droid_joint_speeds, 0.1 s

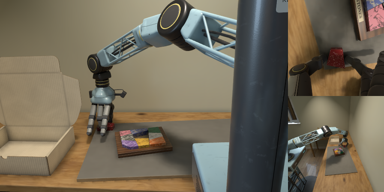R joints -23 75 34 47 -36 66 -120, 801 529 40, -1 0 -100, -98 18 1, 56, tips 0 -41 176, 30 124 157, 0 39 178, -30 122 160. Torso joints 565. Base. Camera -297 301 544, 94 4 -33, 3 -100 -5

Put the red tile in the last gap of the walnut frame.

[0.01, -0.01, 0.00, 0.04, 0.00, -0.02, 0.01, 0.64, 0.000, 0.000, 0.000, 0.000, 0.000, 0.000, 0.000, -0.018, 0.000, 0.000, 0.000, 0.000, 0.000, 0.000, 0.000, 0.00]
